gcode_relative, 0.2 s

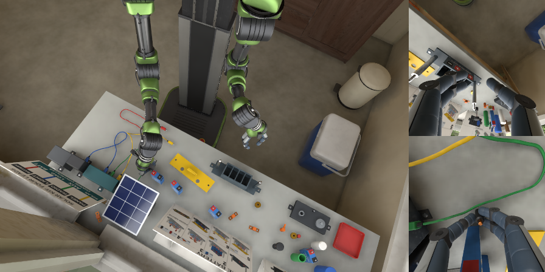R 572 -33 793, 1 3 -100, -97 24 0, 4, tips 0 -10 145, 12 11 146, -12 13 147. L 322 400 941, 21 16 -97, -49 87 3, 34, tips 0 26 146, 12 -25 147, -12 -25 147. Base. Camera 842 241 2175, -36 -5 -93, -33 94 8

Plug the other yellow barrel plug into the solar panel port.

T1 G91 G1 X-0.3 Y-1.5 Z22.2 A0.0 B0.0 C0.0 S0.0
T2 G91 G1 X0.0 Y0.0 Z0.0 A0.0 B0.0 C0.0 S34.4
